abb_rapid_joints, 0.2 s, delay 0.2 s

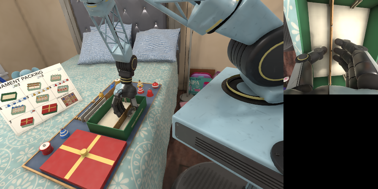R joints -38 51 -38 126 -96 -42 90, 568 118 57, 2 24 -97, 92 37 11, 19, tips 0 -23 176, 30 20 178, 0 19 178, -30 19 178. Torso joints 473. Base. Camera 9 462 570, 64 -55 -54, -70 -70 -12
MoveAbsJ [-38.2,50.5,-37.7,125.8,-95.7,-41.7,90.1], vmax, fine, tool0;
g_MoveTo 19.1;
Set_thumb [0.0,-23.3,176.0];
Set_index [30.3,19.9,177.9];
Set_middle [0.0,19.1,177.9];
Set_ring [-30.3,19.3,177.6];
Set_torso [472.5];
Set_base [0.0,0.0,0.0];

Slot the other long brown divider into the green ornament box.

MoveAbsJ [-39.8,45.8,-41.9,124.1,-103.7,-43.3,96.5], vmax, fine, tool0;
g_MoveTo 18.5;
Set_thumb [0.0,-22.5,176.1];
Set_index [30.3,20.5,178.0];
Set_middle [0.0,19.2,177.9];
Set_ring [-30.3,19.4,177.5];
